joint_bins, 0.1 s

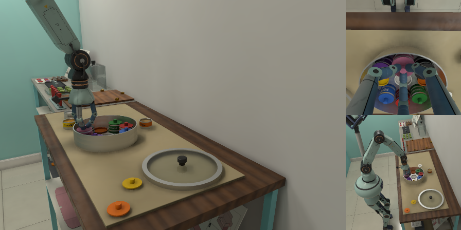R joints -6 25 122 -1 28 -54, 405 40 87, 1 0 -100, 50 87 1, 10, tips 0 -14 146, 11 7 146, -11 6 146. Torso joints 318. Base. Camera 168 -977 444, 51 81 -30, 85 -53 1

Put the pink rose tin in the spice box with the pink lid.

128 131 128 128 125 128 0 128 128 128 128 128 128 128 128 128 128 128 128 128
